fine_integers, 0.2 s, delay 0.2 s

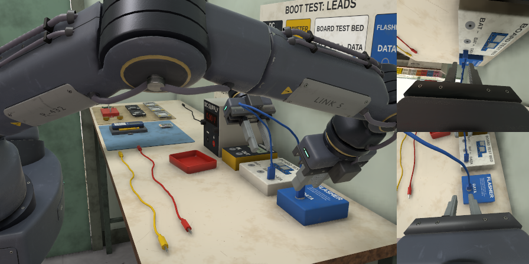R 593 -255 89, 1 64 -77, 100 0 2, 27. L 608 -61 98, -1 -72 -69, 100 -1 -1, 27. Base. Camera 215 -754 341, 32 91 -26, 94 -33 0
59321,-25507,8902,-18193,-18304,-6750,2688,60774,-6142,9761,17573,17418,-7569,2685,0,0,0

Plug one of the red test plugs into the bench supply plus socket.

53199,-26231,10175,-18437,-18949,-6320,2988,55418,-4337,10265,20365,18359,-6119,2685,-2,16,1
